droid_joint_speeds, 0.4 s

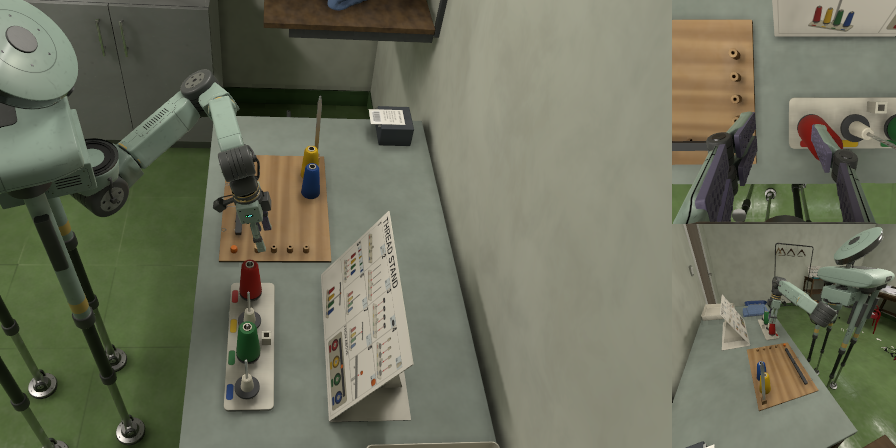R joints -27 108 68 120 74 96 103, 563 -247 990, 19 -8 -98, -36 -93 0, 56. Torso joints 615. Base. Camera 230 -1210 2187, 33 58 -74, 91 -41 8

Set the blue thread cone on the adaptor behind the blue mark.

[-0.42, -0.20, 0.02, -0.15, 0.16, 0.04, 0.61, 0.53, 0.000, 0.000, 0.000, 0.000]
